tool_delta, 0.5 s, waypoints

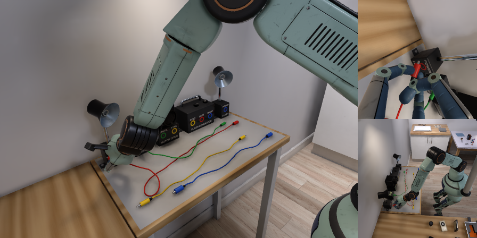R -240 423 575, -52 66 54, 39 -38 84, 14, tips 0 -15 139, -18 -11 95, -5 8 145. Base. Camera 494, -3 46 89, 100 6 0

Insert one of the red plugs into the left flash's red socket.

R475503494466468539486t500512493i500500500m506485493
